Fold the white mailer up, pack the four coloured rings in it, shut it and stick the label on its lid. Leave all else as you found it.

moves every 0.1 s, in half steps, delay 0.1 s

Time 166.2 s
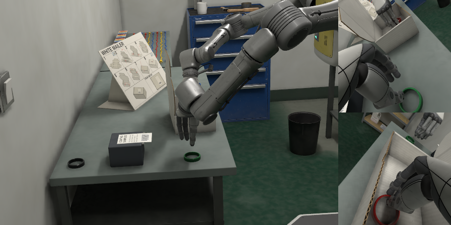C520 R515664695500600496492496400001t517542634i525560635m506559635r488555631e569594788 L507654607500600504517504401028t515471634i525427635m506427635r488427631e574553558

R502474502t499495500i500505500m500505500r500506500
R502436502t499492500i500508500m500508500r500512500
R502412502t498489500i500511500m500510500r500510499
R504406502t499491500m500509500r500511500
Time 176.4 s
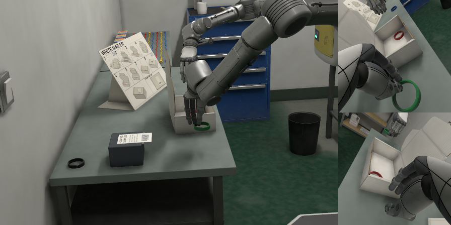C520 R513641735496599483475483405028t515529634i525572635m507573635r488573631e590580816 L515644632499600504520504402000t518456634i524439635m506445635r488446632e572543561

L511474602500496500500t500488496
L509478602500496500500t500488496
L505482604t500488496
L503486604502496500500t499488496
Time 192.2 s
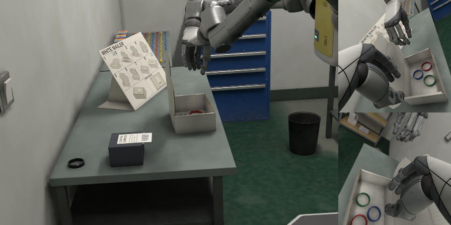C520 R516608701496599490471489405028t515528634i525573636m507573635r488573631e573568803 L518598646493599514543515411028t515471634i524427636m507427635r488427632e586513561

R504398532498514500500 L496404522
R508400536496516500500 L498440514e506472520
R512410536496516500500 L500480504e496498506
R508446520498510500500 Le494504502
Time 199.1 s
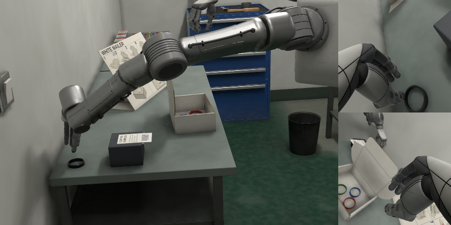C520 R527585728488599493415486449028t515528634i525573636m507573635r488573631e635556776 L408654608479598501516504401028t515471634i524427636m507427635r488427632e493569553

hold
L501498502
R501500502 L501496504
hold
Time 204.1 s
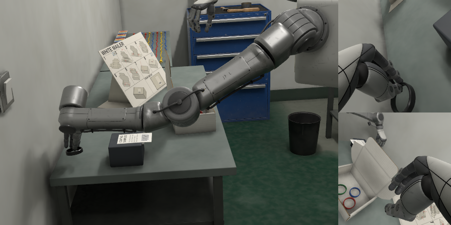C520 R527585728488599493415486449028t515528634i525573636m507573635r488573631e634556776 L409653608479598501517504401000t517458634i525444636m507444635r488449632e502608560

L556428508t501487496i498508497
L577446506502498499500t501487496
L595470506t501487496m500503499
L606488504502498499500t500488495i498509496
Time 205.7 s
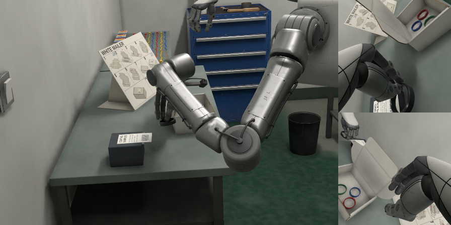C520 R527585728488599493415486449028t515528634i525573636m507573635r488573631e634556776 L493636616478597499523505403000t517457634i525444636m507444635r488449632e541628524

L603504535t501488495i498509496e528550539
L591504545501498497500t501488495e534580583
L560506571t501488496e508572608
L529506594500498500500t501488496e474544612
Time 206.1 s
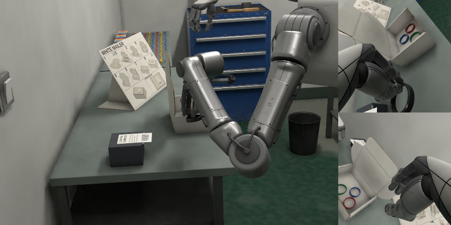C520 R527585728488599493415486449028t515528634i525573636m507573635r488573631e634556776 L512637623478598499525504403000t517457634i525445635m507444635r488449632e546637533

L504506603500498500500t501488496e457524608
L491508605t501487496e458516606
L487508603t501488496e464510601
L484506598t501488496e471504594
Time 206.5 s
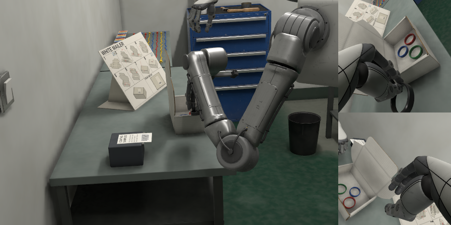C520 R527585729488599493415486449028t515528634i525573636m507573635r488573631e634556776 L514639645479598498526504404000t517457634i525445635m507444635r488449632e539645557

L477504592t501488496e476498583
L470504585503498501500t501488496e477492573
L462506581t501488496
L464506568t501488496
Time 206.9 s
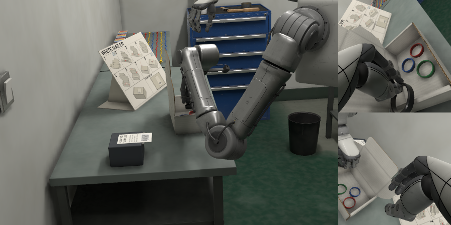C520 R527585729488599493415486449028t515528634i525573636m507573635r488573631e634556776 L509641666479598498527504404000t517457634i525445635m507444635r488449632e533644576

L479504533t501488496
L493500504t501488496
Lt500491497i498507498m499502499
L499498496t500492497i498506498
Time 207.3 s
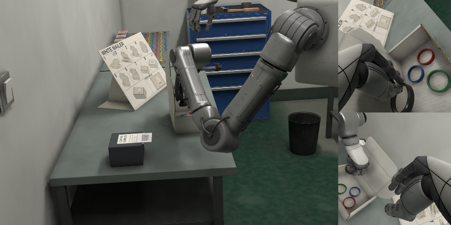C520 R527585729488599493415486449028t515528634i525573636m507573635r488573631e634556776 L504642676479598498527504404000t517457634i525445635m507444635r488449632e531643583

Lt500492497
Lt500492497
L498500497t500491497m500501499
R499498496 Lt500491497
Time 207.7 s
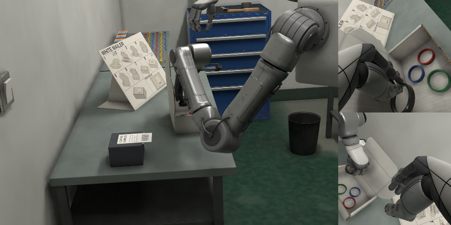C520 R527585729488599493415486449028t515528634i525573636m507573635r488573631e634556776 L504642676479598499527504404000t517458634i525444636m506444635r488449632e531643583

L499500496t500491497
Lt500491497
Lt500491497
Lt500491497
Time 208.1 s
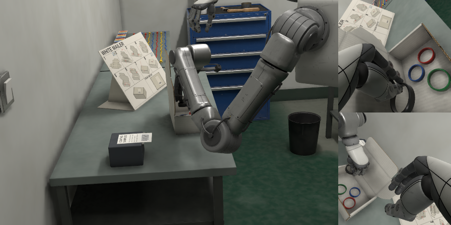C520 R527585728488599493415486449028t515528634i525573636m507573635r488573631e634556776 L504642675479598499527505404000t517458634i525444636m506444635r488449632e531643583

L503510501498502504500t500491497i499507497
L506534506496502512500t500491497
L506554506497502517500t500491497
L505560504497502514500t500491497
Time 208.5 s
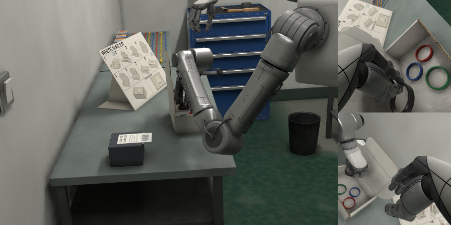C520 R527585728488599493415486449028t515528634i525573636m507573635r488573631e634556776 L504648676473596497526504404000t517458634i525445635m506444635r488449632e533644582

L504558499498500508500t500489496i498507497
L503552498t500488496i498508497m500502499
L502544499499500503500t500487495i498509496e537520497
L502538499t500492498i498507498m500501500e540520502
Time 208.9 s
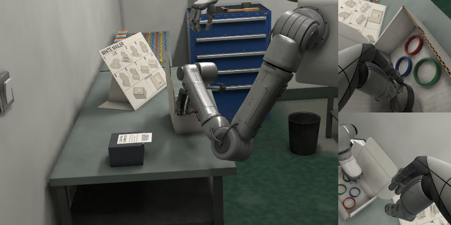C520 R527585728488599493415486449028t515528634i525573636m507573635r488573631e634556776 L504661677467594495526504403000t517457634i526444635m506444635r488449632e542649578

L501524497t500492497i498507497e523512499
L501510497t500492497
Lt500492497
Lt500492497
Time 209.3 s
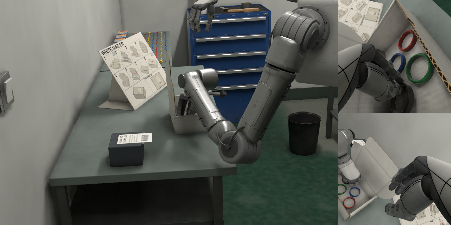C520 R527585728488599493415486449028t515528634i525573636m507573635r488573631e634556776 L504665677467594495525504403000t517458634i525445635m506444635r488449632e545651578

Lt500492497
Lt500491498
Lt500491498
R502496496 L503496498t500491498
Lt500491497
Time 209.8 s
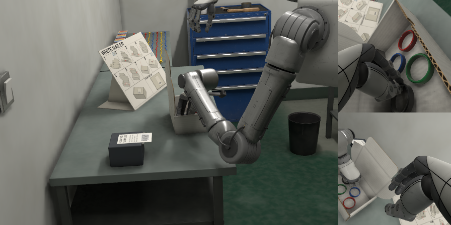C520 R527585728488599493415486449028t515528634i525573636m507573635r488573631e634556776 L504665677467594495525504403000t517458634i525445635m506444635r488449632e545651578

R502498496 Lt500492497
Lt500492497
Lt500492497
Lt500494498i498505498
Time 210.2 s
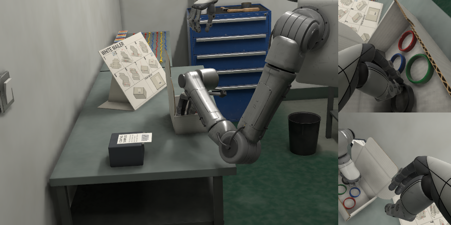C520 R527585728488599493415486449028t515528634i525573636m507573635r488573631e634556776 L504664677467594495525504403000t517458634i525445635m506444635r488449632e545651578

L501496497t500498500i499502500m500501500
Lt500501500i500499500m500499500
L502496499r500499500
L502496499i500499499m500498500r500498500
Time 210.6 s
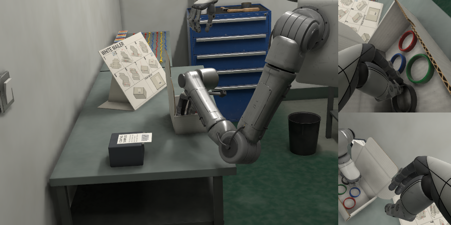C520 R527585728488599493415486449028t515528634i525573636m507573635r488573631e634556776 L504664677467594495526504403000t517460634i525443636m506443635r488449631e545651578

L502494499t500501500m500498500
L501488497t500503500i500497500m500496500r500496500
L501458497t499507500i500491500m500492500r500491500
L501426497t499509500i500489500m500490500r500489500
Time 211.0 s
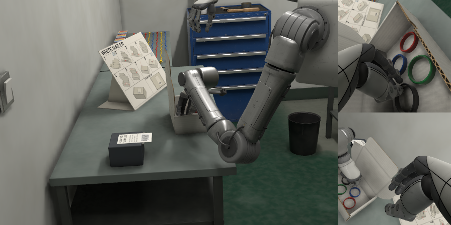C520 R527585728488599493415486449028t515528634i525573636m507573635r488573631e634556776 L504660677467594495525504403007t516462634i525439635m506439635r488444631e543650579

L502412499t498510500i500488500m500489500r500487500e457478533
L503410498t499506500r500490500e454472536
L510414493501500497500r500491500e460474537
L517418489501500494500e466478535
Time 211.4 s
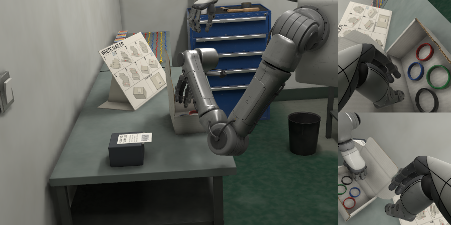C520 R527585728488599493415486449028t515528634i525573636m507573635r488573631e634556776 L505641676468595496525505403027t515471634i525428635m506428635r488430631e535645586

L522422486502500492500e467476537
L520428487502500492500
L513456491
L505484497
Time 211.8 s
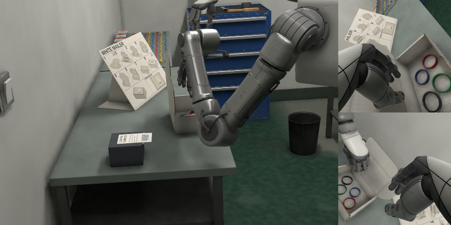C520 R527585728488599493415486449028t515528634i525573636m507573635r488573631e634556776 L509627674472596497525505403028t515472634i525428635m506428635r488427631e529641592

hold
hold
hold
hold
L514482507507514503500
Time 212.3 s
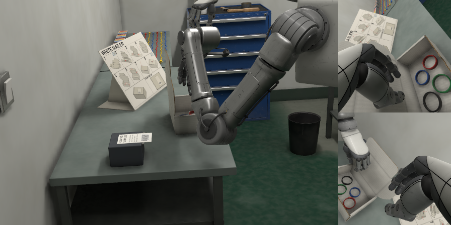C520 R527585728488599493415486449028t515528634i525573636m507573635r488573631e634556776 L509627674472596497525504403028t515472634i525428635m506428635r488427631e529641593

L527468515513528508500
L531462518516534509500
L533462517517534508500
L531462518517532508500
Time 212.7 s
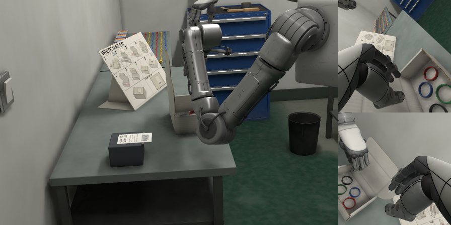C520 R527585728488599493415486449028t515528634i525573636m507573635r488573631e634556776 L514620679468594512505514401028t515472634i525428635m506428635r488427631e528640593

L531464518514532507500
L528464517514534507500
L530462516517534508500
L532456512519532507500
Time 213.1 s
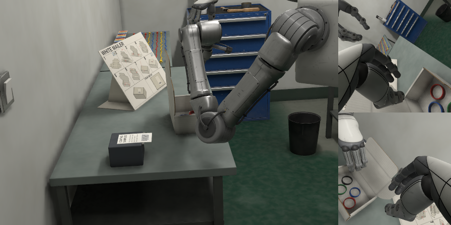C520 R527585728488599493415486449028t515528634i525573636m507573635r488573631e634556776 L521612684468589531479525406028t515472634i525428635m506428635r488427631e528640594

L534452508521530505500
L536450503522530504500
L536448500524530503500
L536446500524528503500
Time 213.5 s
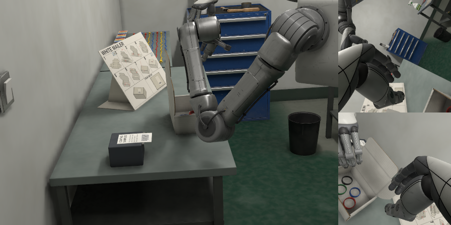C520 R527585728488599493415486449028t515528634i525573636m507573635r488573631e634556776 L529601686474581552456538418028t515472634i525428635m506428635r488427631e528639596

L536446500524528503500
L537446502524528503500
L534450501522526504500
L520470501514516503500
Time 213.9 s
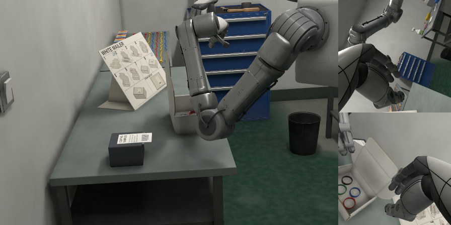C520 R527585728488599493415486449028t515528634i525573636m507573635r488573631e634556776 L537589688485570570439549438028t515472634i525427635m506428635r488427631e528639599

L506490498504506499500
hold
hold
hold
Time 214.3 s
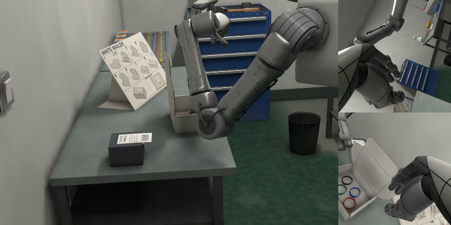C520 R527585728488599493415486449028t515528634i525573636m507573635r488573631e634556776 L539586688488567573436551443028t515472634i525427635m506428635r488427631e528639601

hold
L503498498
L505494497503504501500
L511490495506508501500e495498496
L518484495508512502500e490494492
L526476492511516502500e490494492
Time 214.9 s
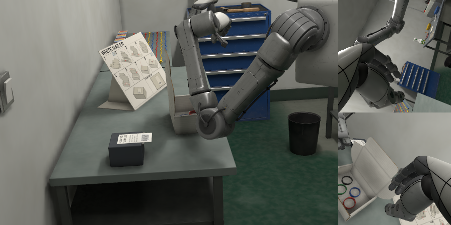C520 R527585728488599493415486449028t515528634i525573636m507573635r488573631e634556776 L540585688490565575435552445028t515472634i525427635m506428635r488427631e528639601

L531470489514522500500e489492491
L536464485518526498500e487492487
L538456482521528496500e484490487
L538450477524530493500e481488486
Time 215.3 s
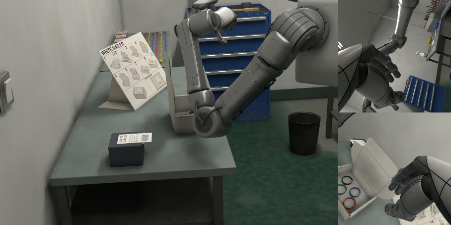C520 R527585728488599493415486449028t515528634i525573636m507573635r488573631e634556776 L548577686504555583426558465028t515472634i525427635m506428635r488427631e524636598

L534442475527532489500e480488485
L527436472528530484500e479484483
L519428471529528478500e478484481
L507424471527526472500e478482481
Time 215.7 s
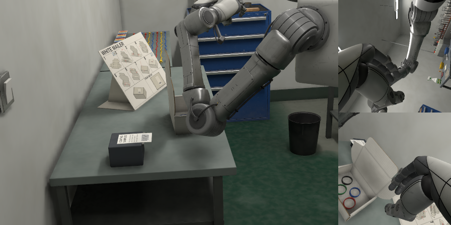C520 R527585728488599493415486449028t515528634i525573636m507573635r488573631e634556776 L556563681528537589428569494028t515472634i525427635m506428635r488427631e518632594

L490420475524522467500e477480480
L470420484522516461500e478478478
L452426496516510456500e477478477
L433434511508502451500e477478477
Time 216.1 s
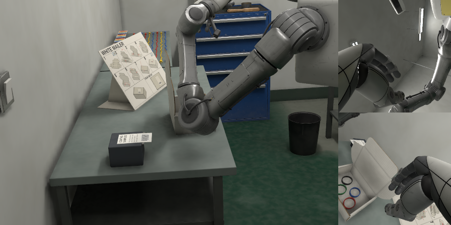C520 R527585728488599493415486449028t515528634i525573636m507573635r488573631e634556776 L554547677546515587445582515028t515472634i525427635m506428635r488427631e514627590

L417446524502494448500e479476476
L407466534495490450500e481478472
L406482532490486453500e483480468
L404488529485480457500e485480464
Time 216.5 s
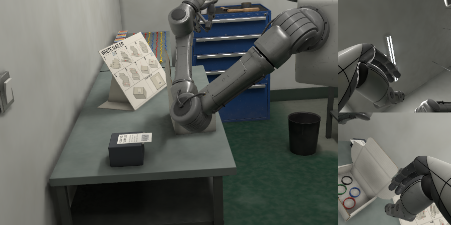C520 R527585728488599493415486449028t515528634i525573636m507573635r488573631e634556776 L536535682547497588478596515028t515472634i525427635m506428635r488427631e508621583

L396490531479470461500e482472466
R503498498 L383498540468460466500e477462472
L378510544456456474500e471452478
L387528537448458484500e470446484
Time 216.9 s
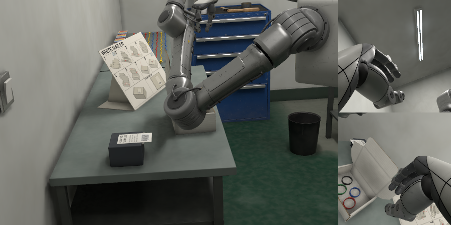C520 R527585728488599493415486449028t515528634i525573636m507573635r488573631e634556776 L511534690528501596506600497028t515472634i525427635m506428635r488427631e503614576

L404544526441464491500e473446485
L430556511437474496500e476444485
L455564497436484502500e477444484
L475568481434492506500e479446487
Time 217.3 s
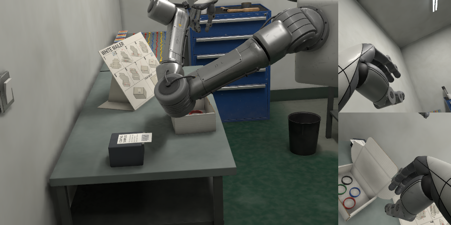C520 R527585728488599493415486449028t515528634i525573636m507573635r488573631e634556776 L488547697505546589520587454028t515472634i525427635m506428635r488427631e496599570

L493564468435500507500e481446486
L507558457439508510500e484446487
L514552449445514511500e487450485
L520544443449518510500e489454488
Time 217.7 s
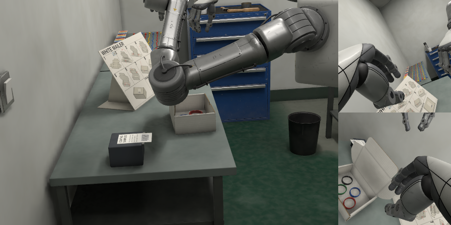C520 R527585728488599493415486449028t515528634i525573636m507573635r488573631e634556776 L486562690502578563515562423028t515472634i525427635m506428635r488427631e493591568

L524536443453520510500e491458489
L524526443460520508500e493464493
L522518447466520506500e494468494
L519514453472518505500e496476501
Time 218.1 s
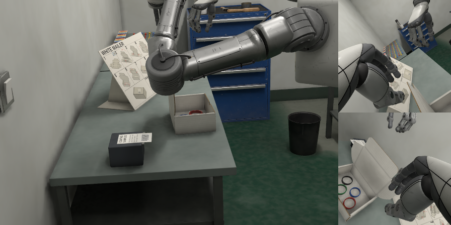C520 R527584728488599493415486449028t515528634i525573636m507573635r488573631e634556776 L491572675503596529497529404028t515472634i525427635m506428635r488427631e492580563

L516510463479514504500e497484502
L513504472485510503500
L508500483491506501500
L504498492496504501500
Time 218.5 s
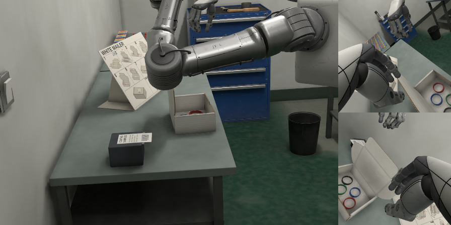C520 R527585728488599493415486449028t515528634i525573636m507573635r488573631e634556776 L494574666502599515486515402028t515472634i525427635m506428635r488427631e491577562

hold
hold
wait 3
L504500499
hold
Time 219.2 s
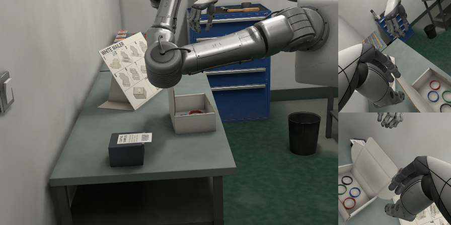C520 R527585728488599493415486449028t515528634i525573636m507573635r488573631e634556776 L494574666502599514485514402028t515472634i525427635m506428635r488427631e491577562

hold
L502498499
B499497504
B498489514
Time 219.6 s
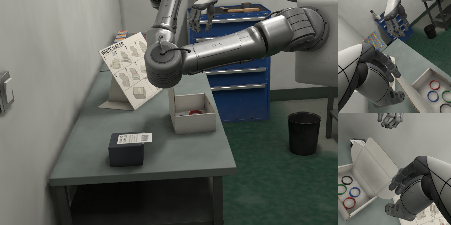C520 R527585728488599493415486449028t515528634i525573636m507573635r488573631e634556776 L494575666502599514485514402028t515472634i525427635m506428635r488427631e491577563

B497479528
B495470540
B494463550
B493456559
